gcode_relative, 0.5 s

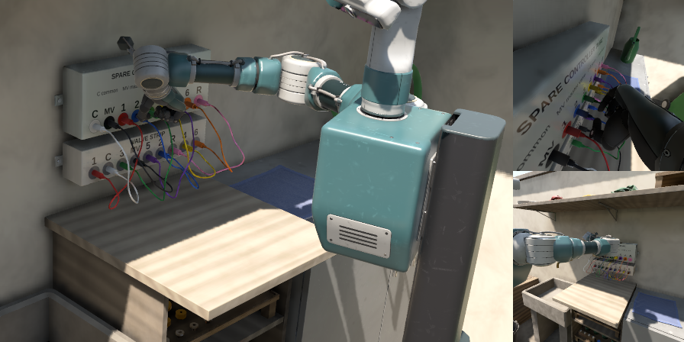R 652 -315 226, 46 -15 -88, -29 -96 1, 6, tips 18 32 106, 18 62 108, 6 44 74, -10 40 66, -22 39 60. Base. Camera -255 1251 864, 35 -86 -38, -91 -41 9

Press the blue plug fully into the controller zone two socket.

G91 G1 X2.6 Y-0.5 Z-3.8 A0.0 B0.0 C0.0 S8.5
M100 (thumb) 0.0 -1.9 1.0
M100 (index) -0.1 2.1 0.7
M100 (base) -0.2 -0.1 0.0
